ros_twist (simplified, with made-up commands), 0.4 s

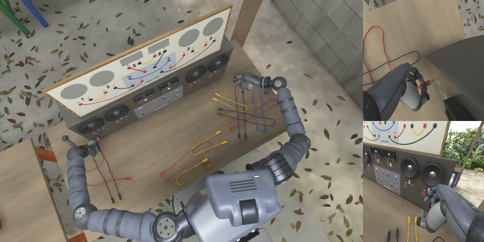R 509 -405 204, 14 57 -81, 93 21 31, 11, tips 17 29 106, 18 65 108, 6 43 74, -10 40 66, -22 40 59. L 619 400 118, 35 -78 -51, 1 -55 84, 0, tips 19 -36 106, 19 -57 108, 6 -45 63, -10 -43 56, -22 -42 51. Base. Camera 171 118 1355, 25 -13 -96, -47 -88 0

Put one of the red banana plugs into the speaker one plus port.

right_twist: {linear: {x: 0.000, y: 0.000, z: 0.000}, angular: {x: 0.00, y: 0.00, z: 0.00}}
right_gripper: {position: 0.011}
right_thumb: {thumb_x: 0.000, thumb_y: 0.000, thumb_z: 0.000}
right_index: {index_x: 0.000, index_y: 0.000, index_z: 0.000}
right_middle: {middle_x: 0.000, middle_y: 0.000, middle_z: 0.000}
right_ring: {ring_x: 0.000, ring_y: 0.000, ring_z: 0.000}
right_little: {little_x: 0.000, little_y: 0.000, little_z: 0.000}
left_twist: {linear: {x: 0.024, y: 0.005, z: 0.001}, angular: {x: 0.00, y: 0.00, z: 0.00}}
left_gripper: {position: 0.000}
left_thumb: {thumb_x: 0.000, thumb_y: 0.000, thumb_z: 0.000}
left_index: {index_x: 0.000, index_y: 0.000, index_z: 0.000}
left_middle: {middle_x: 0.000, middle_y: 0.000, middle_z: 0.000}
left_ring: {ring_x: 0.000, ring_y: 0.000, ring_z: 0.000}
left_little: {little_x: 0.000, little_y: 0.000, little_z: 0.000}
cmd_vel: {linear: {x: 0.000, y: 0.000}, angular: {z: 0.000}}
